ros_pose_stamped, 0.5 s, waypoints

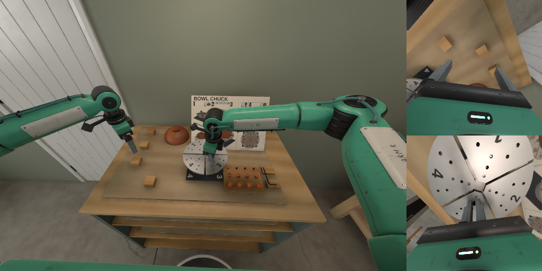R 539 -19 113, 0 1 -100, 96 -29 0, 8. L 546 342 186, -1 0 -100, 70 71 0, 104. Base. Camera 140 5 603, 75 3 -66, 3 -100 0
right_pose: {position: {x: 0.5393, y: -0.0185, z: 0.1131}, orientation: {x: -0.805, y: -0.594, z: -0.005, w: 0.003}}
right_gripper: {position: 0.0083}
left_pose: {position: {x: 0.5458, y: 0.3421, z: 0.1859}, orientation: {x: -0.378, y: -0.926, z: 0.001, w: 0.003}}
left_gripper: {position: 0.1043}
base: {forward: 0.0000, left: 0.0000, turn_left: 0.000}

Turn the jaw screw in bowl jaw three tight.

right_pose: {position: {x: 0.5386, y: -0.0197, z: 0.1132}, orientation: {x: -0.997, y: -0.077, z: 0.000, w: 0.002}}
right_gripper: {position: 0.0003}
left_pose: {position: {x: 0.5456, y: 0.3420, z: 0.1863}, orientation: {x: -0.378, y: -0.926, z: 0.000, w: 0.004}}
base: {forward: -0.0001, left: 0.0001, turn_left: 0.000}
